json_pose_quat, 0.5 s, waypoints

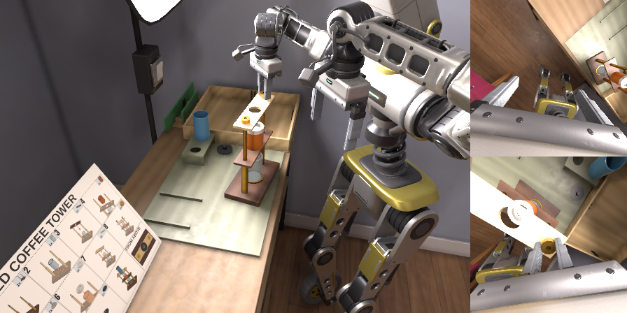R 255 -290 1108, -1 0 -100, 8 -100 0, 25. L 312 137 1247, 0 0 -100, 0 -100 0, 110. Base. Camera 727 667 1664, -29 -74 -60, -93 37 -1
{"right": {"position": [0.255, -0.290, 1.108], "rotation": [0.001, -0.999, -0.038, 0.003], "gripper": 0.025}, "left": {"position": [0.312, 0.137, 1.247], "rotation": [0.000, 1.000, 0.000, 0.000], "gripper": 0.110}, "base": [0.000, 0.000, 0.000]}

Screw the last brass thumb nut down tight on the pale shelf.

{"right": {"position": [0.256, -0.290, 1.108], "rotation": [-0.005, -0.847, 0.532, 0.002], "gripper": 0.000}, "left": {"position": [0.312, 0.138, 1.247]}}
